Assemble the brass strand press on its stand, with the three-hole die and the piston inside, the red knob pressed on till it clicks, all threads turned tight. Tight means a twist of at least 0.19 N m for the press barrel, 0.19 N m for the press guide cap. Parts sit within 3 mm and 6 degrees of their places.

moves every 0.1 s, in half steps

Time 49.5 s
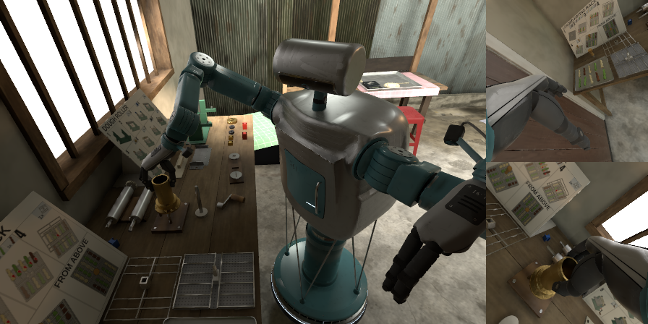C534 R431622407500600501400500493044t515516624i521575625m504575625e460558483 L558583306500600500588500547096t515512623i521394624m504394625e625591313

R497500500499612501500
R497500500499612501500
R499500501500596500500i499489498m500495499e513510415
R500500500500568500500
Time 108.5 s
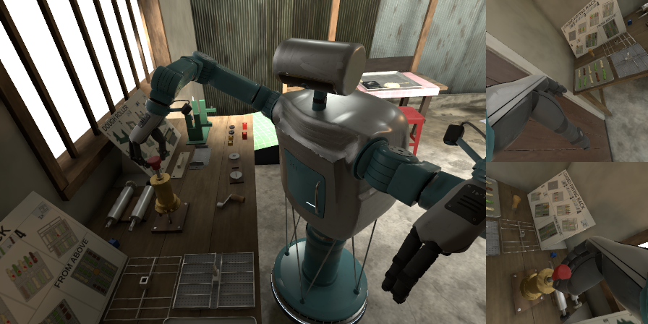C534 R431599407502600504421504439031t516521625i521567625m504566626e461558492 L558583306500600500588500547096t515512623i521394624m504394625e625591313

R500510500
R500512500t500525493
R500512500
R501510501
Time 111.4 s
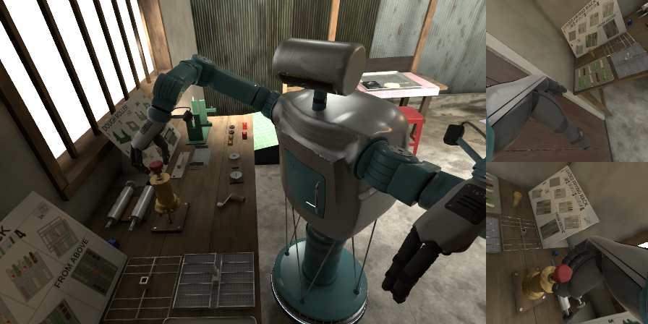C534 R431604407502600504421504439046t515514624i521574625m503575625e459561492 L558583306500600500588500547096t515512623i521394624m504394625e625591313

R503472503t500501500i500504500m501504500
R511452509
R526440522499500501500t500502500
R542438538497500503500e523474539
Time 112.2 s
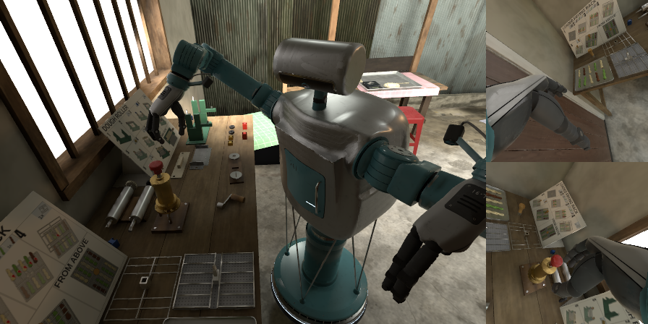C534 R445585420500600501421500439048t515515624i521578625m504579625e467554506 L558583306500600500588500547096t515512623i521394624m504394625e625591313

R540480536
R531486526500500500500
R515492513
hold
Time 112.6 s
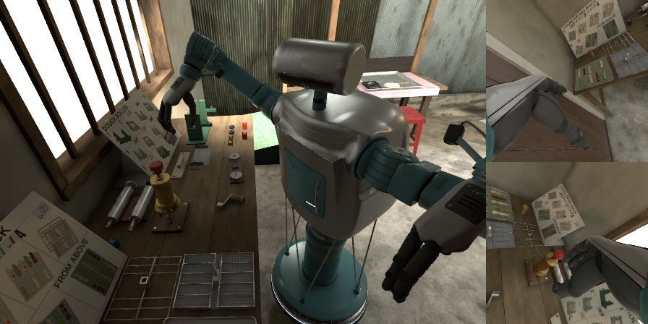C534 R452582425499600500421500439048t515515624i521578625m504579625e469554511 L558583306500600500588500547096t515512623i521394624m504394625e625591313

hold
hold
hold
hold
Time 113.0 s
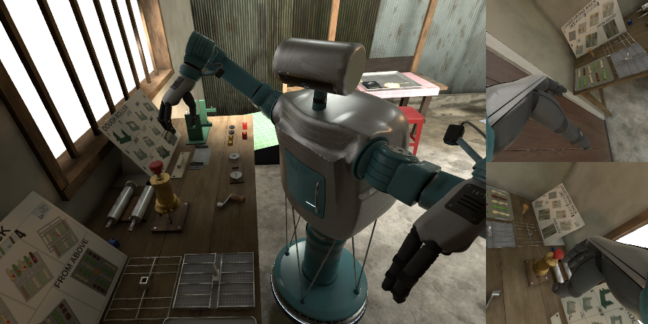C534 R451582425500600500421500439048t515515624i521578625m504579625e469554511 L558583306500600500588500547096t515512623i521394624m504394625e625591313

hold
hold
hold
hold
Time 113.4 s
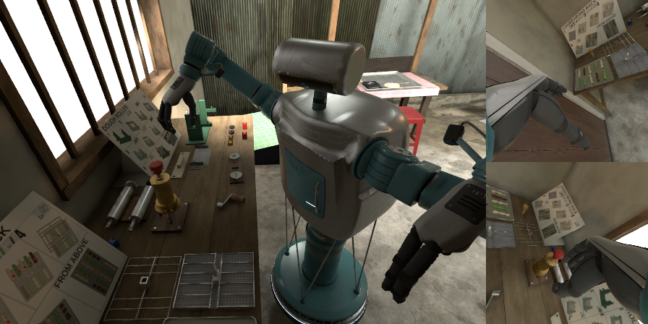C534 R451582425500600500421500439048t515515624i521578625m504579625e469554511 L558583306500600500588500547096t515512623i521394624m504394625e625591313

done
